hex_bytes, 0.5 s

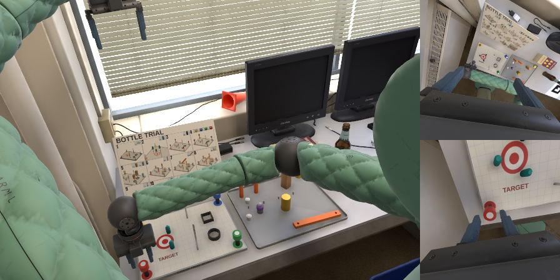R -281 763 546, 0 100 1, 94 0 34, 43. L -255 171 804, 0 100 0, 89 0 46, 110. Base. Camera 1585, -5 54 84, 100 10 0

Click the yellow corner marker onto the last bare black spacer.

8D6AD24028008008009BD7FC8017FD800800800000800800800
